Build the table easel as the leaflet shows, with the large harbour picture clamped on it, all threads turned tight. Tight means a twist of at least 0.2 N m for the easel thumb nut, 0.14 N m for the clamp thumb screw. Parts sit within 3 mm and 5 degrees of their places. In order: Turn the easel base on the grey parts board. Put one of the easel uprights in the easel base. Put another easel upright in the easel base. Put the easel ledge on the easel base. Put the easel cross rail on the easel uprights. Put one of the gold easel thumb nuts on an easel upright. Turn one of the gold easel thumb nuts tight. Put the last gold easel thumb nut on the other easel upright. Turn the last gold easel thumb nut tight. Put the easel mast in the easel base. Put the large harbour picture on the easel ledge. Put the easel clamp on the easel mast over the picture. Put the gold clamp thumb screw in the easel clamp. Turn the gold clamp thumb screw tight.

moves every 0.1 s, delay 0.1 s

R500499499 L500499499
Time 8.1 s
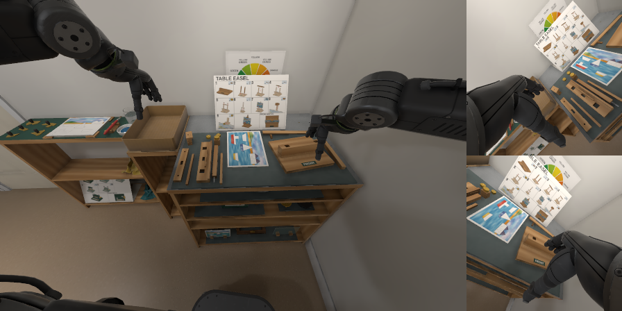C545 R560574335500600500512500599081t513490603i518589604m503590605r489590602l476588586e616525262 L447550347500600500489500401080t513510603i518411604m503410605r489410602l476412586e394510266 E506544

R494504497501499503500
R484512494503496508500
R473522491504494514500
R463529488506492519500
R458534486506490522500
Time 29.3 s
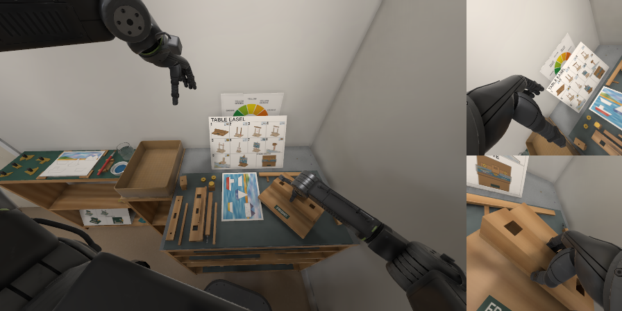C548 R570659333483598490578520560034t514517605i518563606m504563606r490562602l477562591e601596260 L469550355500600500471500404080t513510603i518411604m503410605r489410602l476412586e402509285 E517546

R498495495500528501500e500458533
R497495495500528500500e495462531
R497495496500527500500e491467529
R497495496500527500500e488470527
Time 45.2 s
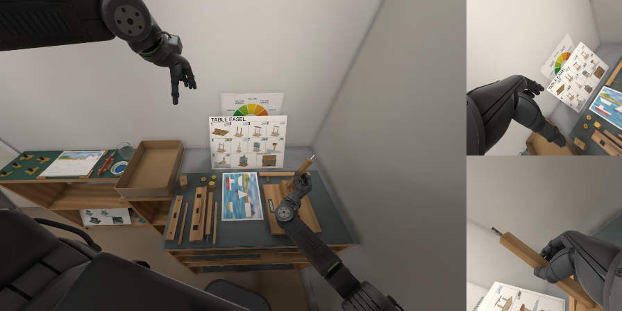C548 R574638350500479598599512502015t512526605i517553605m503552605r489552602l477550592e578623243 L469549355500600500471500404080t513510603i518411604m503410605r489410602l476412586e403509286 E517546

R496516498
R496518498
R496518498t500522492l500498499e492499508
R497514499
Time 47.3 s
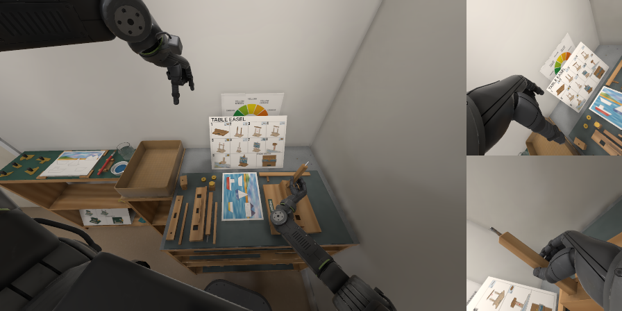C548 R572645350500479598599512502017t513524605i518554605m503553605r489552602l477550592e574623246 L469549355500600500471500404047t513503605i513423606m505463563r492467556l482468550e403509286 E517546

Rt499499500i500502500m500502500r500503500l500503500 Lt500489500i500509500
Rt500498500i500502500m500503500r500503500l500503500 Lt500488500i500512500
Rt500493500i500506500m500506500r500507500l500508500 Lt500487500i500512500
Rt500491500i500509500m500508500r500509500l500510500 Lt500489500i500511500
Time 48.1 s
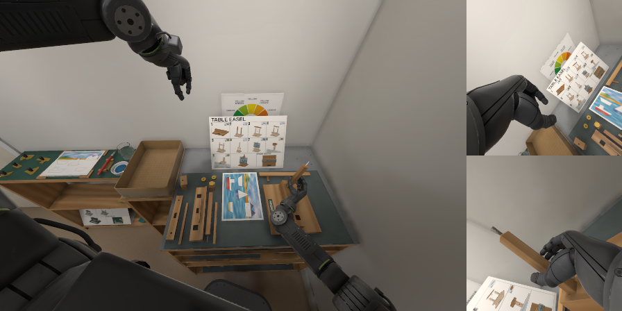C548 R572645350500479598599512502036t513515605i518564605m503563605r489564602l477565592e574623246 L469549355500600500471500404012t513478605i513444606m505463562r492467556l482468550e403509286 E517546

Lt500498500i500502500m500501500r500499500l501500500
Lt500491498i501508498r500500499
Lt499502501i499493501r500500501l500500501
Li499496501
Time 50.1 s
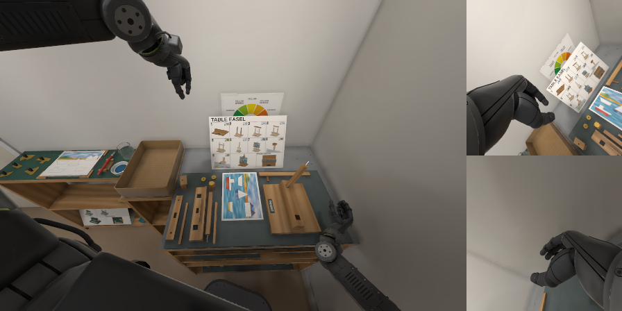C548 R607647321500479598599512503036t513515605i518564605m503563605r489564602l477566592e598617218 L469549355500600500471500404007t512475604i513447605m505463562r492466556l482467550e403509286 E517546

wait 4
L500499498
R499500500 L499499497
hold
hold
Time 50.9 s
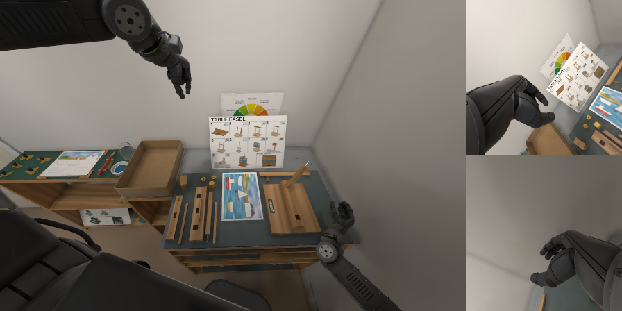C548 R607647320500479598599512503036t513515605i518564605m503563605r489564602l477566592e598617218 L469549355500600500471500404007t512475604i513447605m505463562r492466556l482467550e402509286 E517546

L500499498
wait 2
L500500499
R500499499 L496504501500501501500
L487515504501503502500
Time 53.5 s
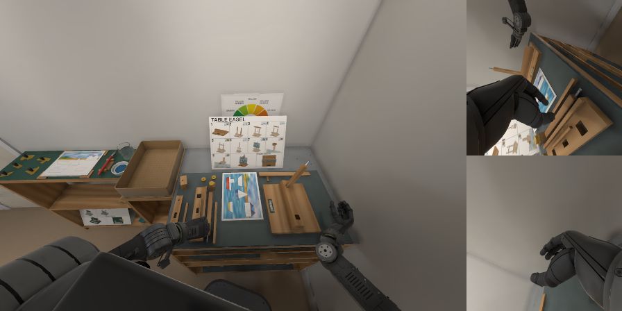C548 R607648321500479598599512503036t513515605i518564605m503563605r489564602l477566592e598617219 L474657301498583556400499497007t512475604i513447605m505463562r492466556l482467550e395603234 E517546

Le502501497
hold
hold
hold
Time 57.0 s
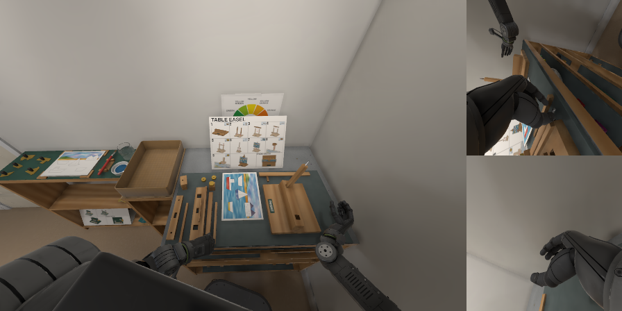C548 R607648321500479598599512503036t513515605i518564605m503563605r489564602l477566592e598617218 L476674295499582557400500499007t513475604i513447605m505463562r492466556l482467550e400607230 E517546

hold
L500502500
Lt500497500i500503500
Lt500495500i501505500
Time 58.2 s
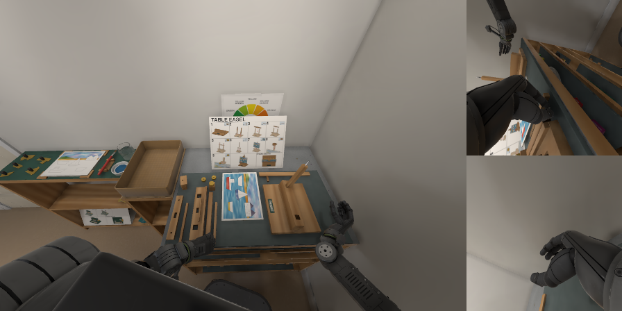C548 R607648321500479598599512503036t513515605i518564605m503563605r489564602l477566592e598617218 L476676296499582557400500498000t513470605i514456606m505463562r492466555l482467550e401608230 E517546

L499500499t502486495i501508496m500500497l501500498
L499500494m500500497r500500498l501500498
L500500488t501489496i501510495r500500498
L500499479
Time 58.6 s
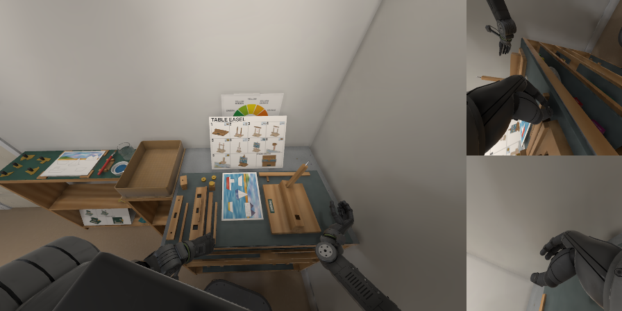C548 R607648321500479598599512503036t513515605i518564605m503563605r489564602l477566592e598617218 L476676295499582557400500498000t513468604i514455605m505463558r492466552l483467547e401608229 E517546

L501499471m500500497r500500498l500500498
L501499466
L501500463
L500500462t501494498i501507498m500500498r500500498l500499498
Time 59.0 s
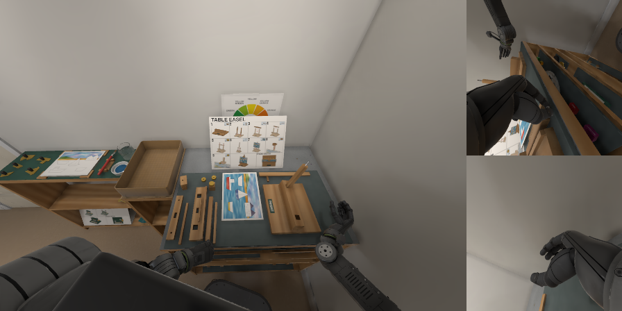C548 R607648321500479598599512503036t513515605i518564605m503563605r489564602l477566592e598617219 L476676287499582557400500498000t513468604i514455605m505463555r492466550l482467545e402605221 E517546

L500500462t501497499i501504499r500499498l500499499
L500500464m500500501r500499499
L500500467i501504499m500500501
L500499476t500499500i500501500
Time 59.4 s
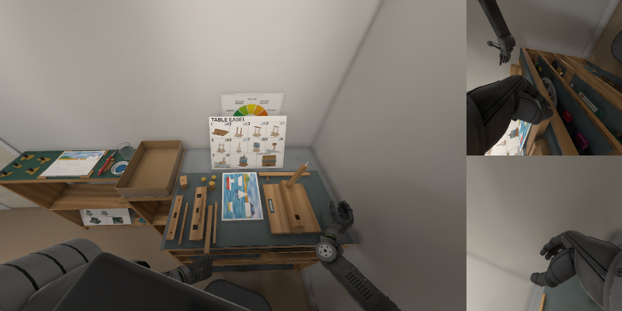C548 R607648321500479598599512503036t513515605i518564605m503563605r489564602l477566592e598617219 L476676275499582557400500498000t513468604i514454606m505463554r492466549l482466544e404601212 E517546

Lt499500500i499500500m500500499r500501500
Lt500501500i500499500
Lt500502500i500498500
Li500497500
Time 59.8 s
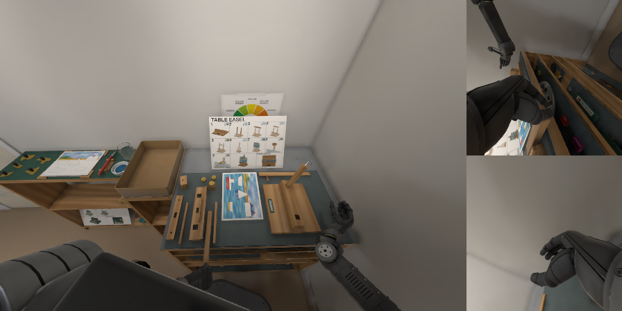C548 R607648321500479598599512503036t513515605i518564605m503563605r489564602l477566592e598617219 L476676271499582557400500498000t512470604i514453606m505463554r492466549l482466544e404599209 E517546

Lt500505500i499493500m500500501r500500501l500501501
Lt500506500i499493500m500500502r500500502l500500502
Lm500501506r500499504l500501503
Lr500500504
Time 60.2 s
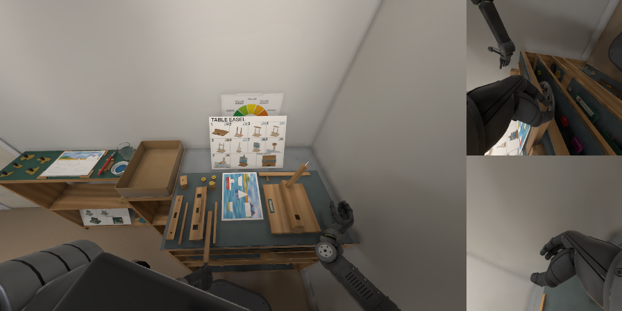C548 R607648321500479598599512503036t513515605i518564605m503563605r489564602l477566592e598617219 L476676271499582557400500498007t512475604i513446606m505463555r492467550l482466545e404599209 E517546

L500500500m500499503
Lm500500502l500500501
L500498500m500500502r500500502l500500501
L500488500m500500503l500500501
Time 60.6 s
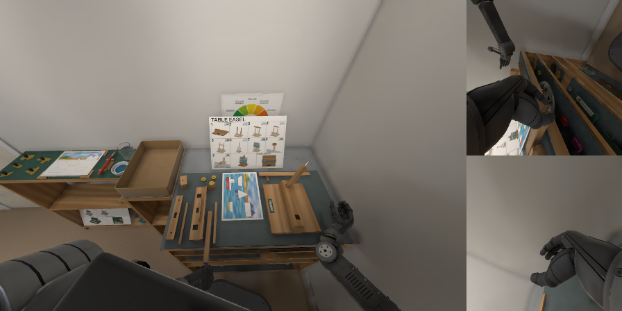C548 R607648321500479598599512503036t513515605i518564605m503563605r489564602l477566592e598617219 L476676271499582557400500498009t512476604i513445606m505464561r492467554l482467548e404599209 E517546

L500477501498500500500l500500502
L499475505492500500500e487494509
L499479510486500500500
L499485514481500500500
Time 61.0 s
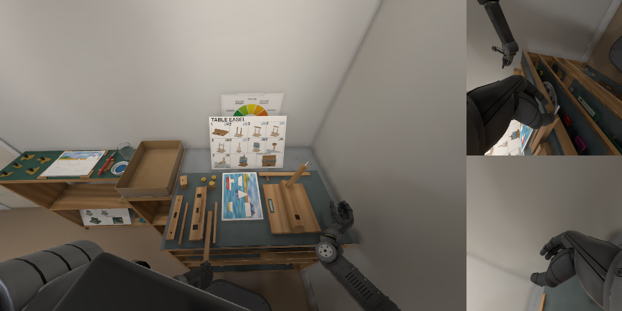C547 R607648321500479598599512503036t513515605i518564605m503563605r489564602l477566592e598617219 L476670272498585552400500498010t512476604i513445606m505463563r492466555l482467550e401597211 E517546

L499489517478500499500
L499491518477500499500
L499492518476500499500
L499492517476500499500
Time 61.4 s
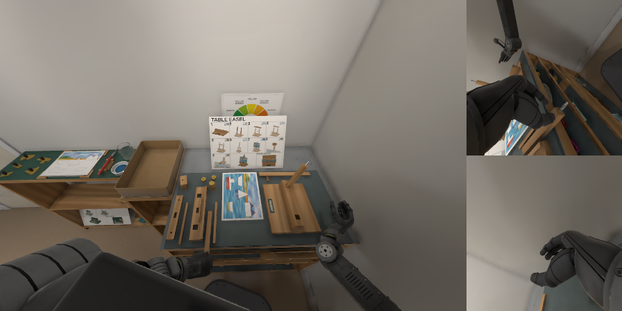C548 R608648321500479598599512503036t513515605i518564605m503563605r489564602l477566592e598617218 L476667276499595530400500497010t512477604i513445606m505463563r492466555l482467550e395600226 E517546

L499492517476501499500
L498493517476501499500
L498493517477500499500
L499494515480500499500
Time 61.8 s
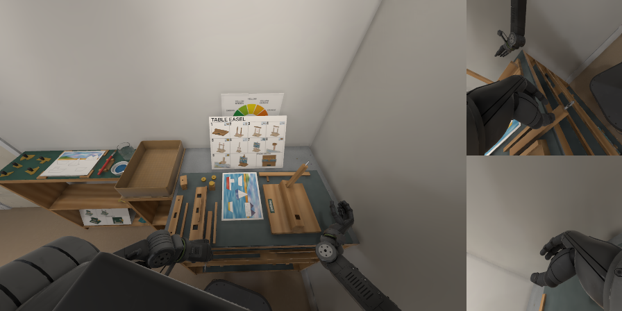C548 R608648321500479598599512503036t513515605i518564605m503563605r489564602l477566592e598617218 L476665281500600505400500498010t512477604i513445606m505463563r492466555l482467550e392602243 E517546

L499495511485500500500
L499496506490500500500
hold
hold
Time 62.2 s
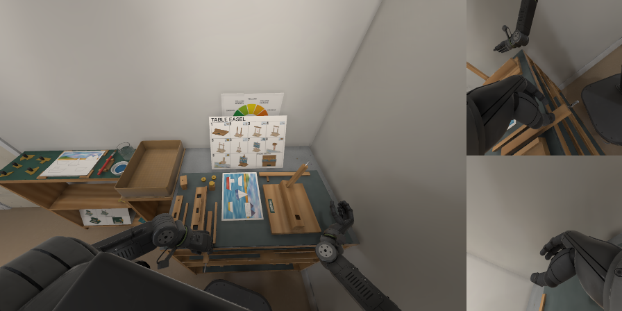C548 R607648321500479598599512503036t513515605i518564605m503563605r489564602l477566592e598617218 L475664283500600491400499498010t512477604i513445606m505463563r492466555l482467550e392602250 E517546

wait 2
Li500499500
Lt500504501i500495501m500500503r500500501
L500500499t500514502i500484501m499496519r499501511l501502505
Lt500525501i501475500m497477537r498491533l501500522
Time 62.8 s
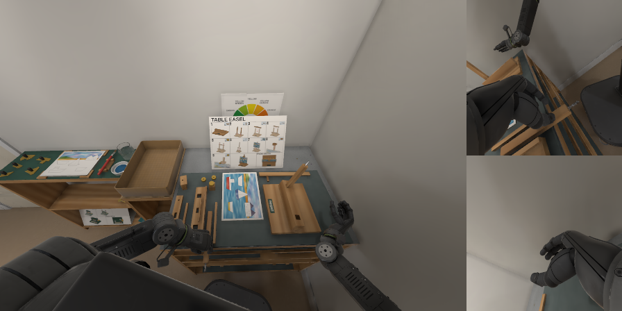C548 R608648321500479598599512503036t513515605i518564605m503563605r489564602l477566592e598617218 L475664283500600491400499498017t512481605i513438607m506463569r492467558l482468551e392602250 E517546

Lt500528498i504473498m498457537r497461545l498479539
Lt501521497i505482497m498456522r498446534l493450532
Lm501469506r500459514l494447513
Lm501484500r501478500l497468498
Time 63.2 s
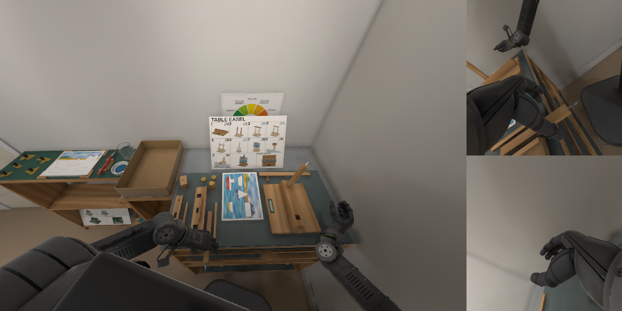C548 R608648321500479598599512503036t513515605i518564605m503563605r489564602l477566592e598617218 L476664283500600491400499498078t513508604i517413605m503421606r489425604l478435592e392602250 E517546

Lr500490498l500488496
L500500499t500498501i500506501m500503500r500499499l500507503
L501505499501501499500t500492501i500511501m500511500r500508499
L501510499501502499500t500489501i500514501m500511500r500511500l500511503
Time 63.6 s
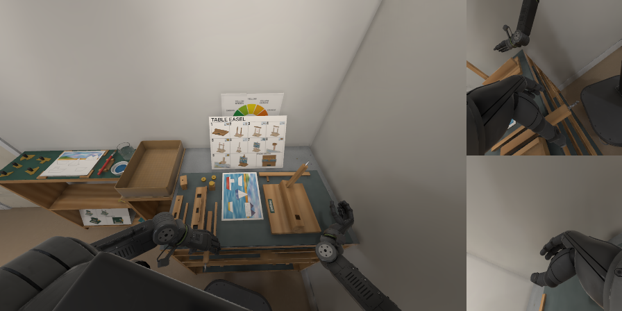C548 R607648321500479598599512503036t513515605i518564605m503563605r489564602l477566592e598617218 L476664283500600491400500498080t513509604i518415605m503414606r490414603l477420590e392602250 E517546

L501514500t500489501i500512500m500511500r500511500l500511501
L501514500i500511500m500512500r500512500l500510500
L500511499t500496499i500511500m500512500r500511500
Lt499497498i500505500m500511500r500510500l500501499
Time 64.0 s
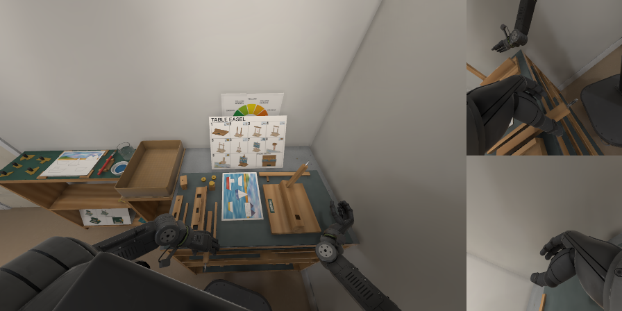C548 R607648321500479598599512503036t513515605i518564605m503563605r489564602l477566592e598617218 L476668283500600491400500500054t513497606i518431606m503429606r490429602l477435592e394604250 E517546

L500502499t499493499i500504500m500505500r500505500
L500500499t500490500i500502500m500503500r500503500
Lt500498500i500503500m500502500
Lt500494499i500505499m500503499
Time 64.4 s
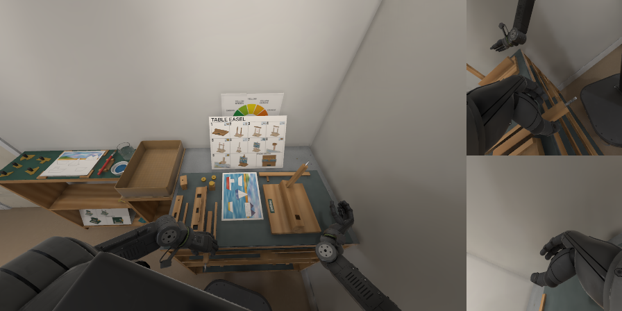C548 R608648321500479598599512503036t513515605i518564605m503563605r489564602l477566592e598617218 L476669283500600492400500500039t513489605i518437606m503437606r490436602l477435592e394604250 E517546

L500500499t500496500i500501500m500500499
L499505499i500501500m500500499
L499510499t500498500i500498500m500499500
L499513499
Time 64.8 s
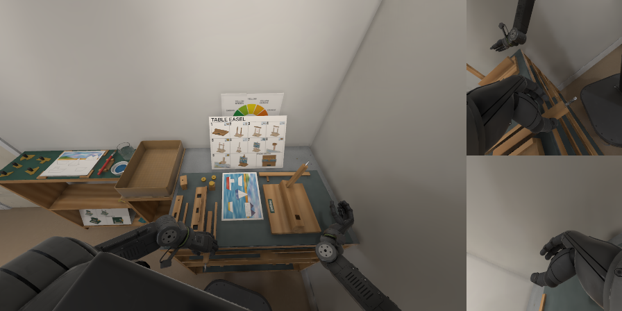C548 R608648321500479598599512503036t513515605i518564605m503563605r489564602l477566592e598617218 L476669283500600492400500500034t513485605i518439605m503438604r490436602l477435592e394604250 E517546

L500514499
L500515499
L500514499e507507496
L500510499
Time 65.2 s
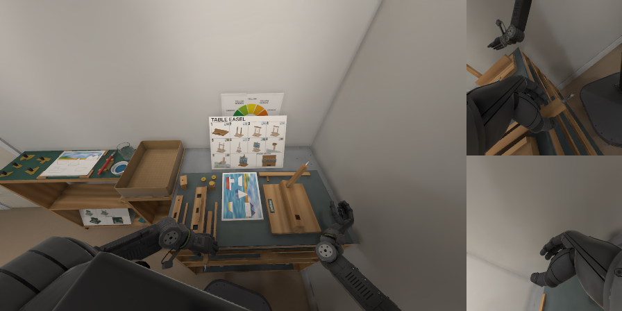C548 R607648321500479598599512503036t513515605i518564605m503563605r489564602l477566592e598617218 L476674283500600491400500500034t513484604i518438605m503438605r490436602l477435592e396606250 E517546

hold
L500502499
Lt500498500i500502500m500502500r500503500l500503500
Lt500496500i500504500m500504500r500506500l500505500
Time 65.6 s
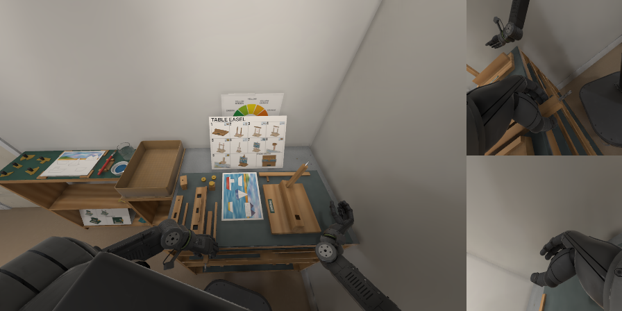C548 R607648321500479598599512503036t513515605i518564605m503563605r489564602l477566592e598617218 L476676283500600492400500500034t513484604i518438605m503438605r490437602l477435592e397607249 E517546

Lt500496500i500504500l500505500
Lt500496500i500504500m500504500r500506500l500505500
Lt500496500i500504500m500504500r500506500l500505500
Li500504500m500504500r500506500l500505500
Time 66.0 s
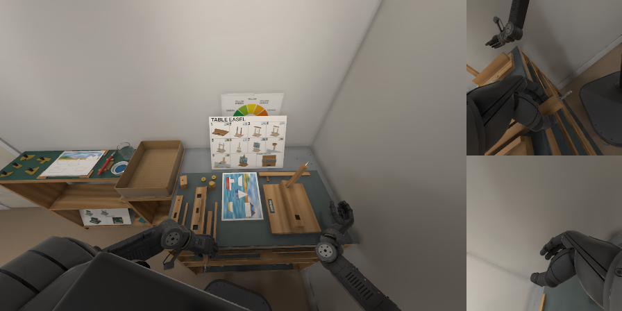C548 R607648321500479598599512503036t513515605i518564605m503563605r489564602l477566592e598617218 L476676283500600492400500500025t513480604i518443605m504442605r490444602l477441592e397607249 E517546

Lt500496500i500504500m500504500r500506500l500505500
Lt500496500i500504500m500504500r500506500l500505500
Lt500501500i500504500m500504500r500501499l500505500
Lm500504500l500505500
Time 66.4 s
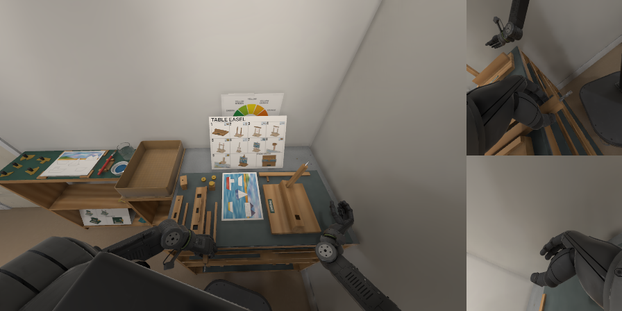C548 R607648321500479598599512503036t513515605i518564605m503563605r489564602l477566592e598617218 L476676283500600492400500500018t513478605i518447605m504447605r490449603l477447592e397607249 E517546

Li500499500m500504500r500499499l500505500
Lt500494499i500502499m500499500r500501500l500502500
Lt501485496i500506498m500501499r500501500
Lt502477493i500511497m500503498r500502499
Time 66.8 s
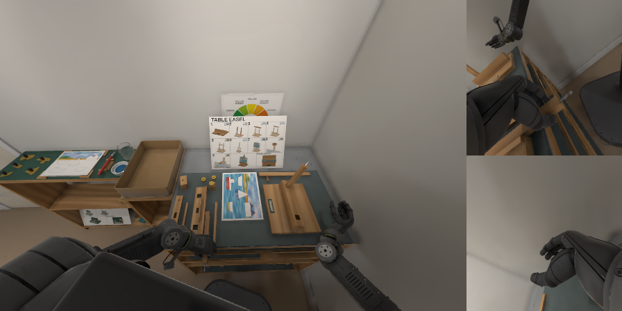C548 R607648321500479598599512503036t513515605i518564605m503563605r489564602l477566592e598617218 L476676283500600492400500500016t513478604i518448605m503448605r490449602l476451592e397607249 E517546

L500498499t502477492i499512496m500506497r500503499l501502500
L500488499
L500477499r500502499l501503499
L499467499i500513496r500503499
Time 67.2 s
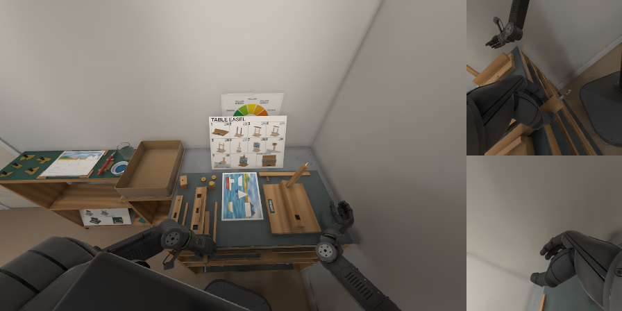C548 R607648321500479598599512503036t513515605i518564605m503563605r489564602l477566592e598617218 L476675283500600492400500500015t513476604i517449605m503449605r489450602l476451592e396606249 E517546

L499462499
L499463499
L500466499
L500477499
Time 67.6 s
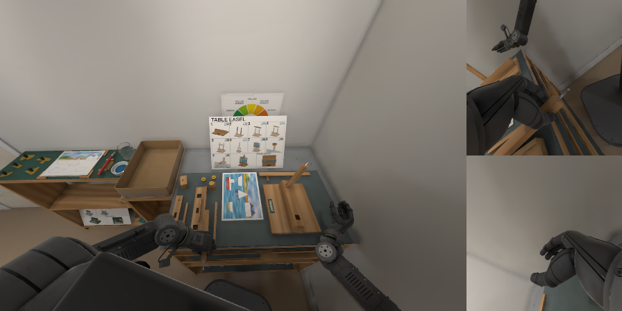C548 R608648321500479598599512503036t513515605i518564605m503563605r489564602l477566592e598617218 L476664283500600492400500500014t513476604i518449606m503449605r489449602l477453591e392602251 E517546

L500487499
hold
hold
Lt500479493i499513495
